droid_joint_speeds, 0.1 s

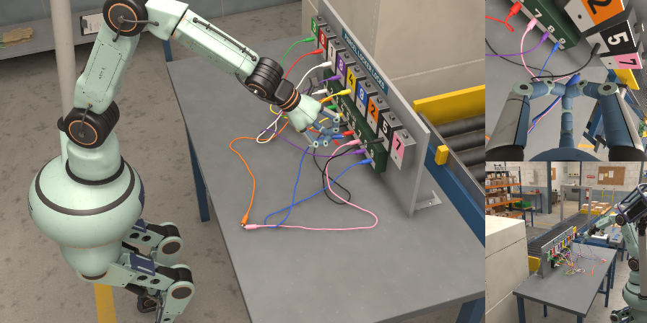R joints 29 12 102 33 19 24, 547 -270 1053, 62 -21 -75, 8 -94 33, 0, tips 0 -8 133, 5 4 130, -8 7 133. Torso joints 218. Base. Camera 71 -1322 2088, 16 70 -70, 96 -28 -6

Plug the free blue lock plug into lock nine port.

[-0.34, 0.10, 0.01, 1.07, 0.00, -1.34, 1.00, 0.000, 0.000, 0.000, 0.000, 0.000, 0.000, 0.000, 0.000, 0.000, 0.000, 0.000, 0.000, 0.00]
